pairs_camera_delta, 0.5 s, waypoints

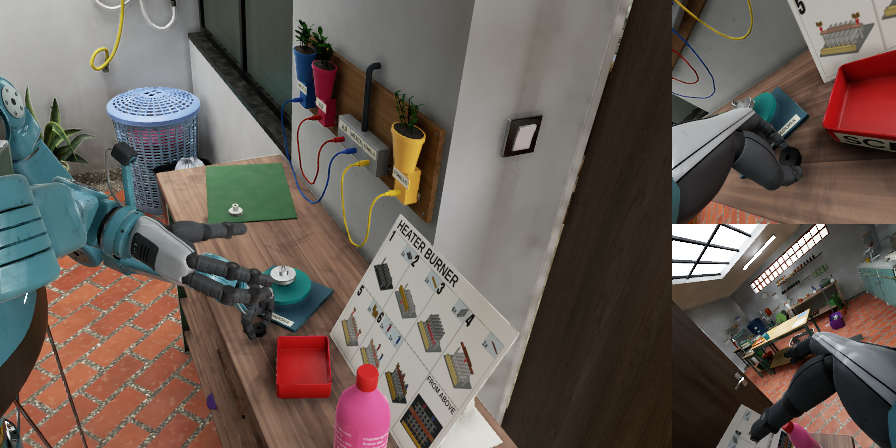R -106 38 722, 89 5 46, 36 54 -76, 96, tips 15 -12 123, 21 106 124, 4 106 125. L -163 218 1240, -5 84 54, -54 43 -72, 15, tips 16 -25 124, 16 -66 125, 6 -45 63. Base. Camera 877, 5 -84 -54

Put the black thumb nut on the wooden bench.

R: position x=+0 y=+0 z=+0 | L: position x=+0 y=+0 z=+1 rotation rx=+0.0 ry=-0.1 rz=+0.0 grip=+2 thumb thumb_x=+0 thumb_y=+1 thumb_z=+0 index index_x=+0 index_y=-2 index_z=+0 middle middle_x=+0 middle_y=+0 middle_z=+0
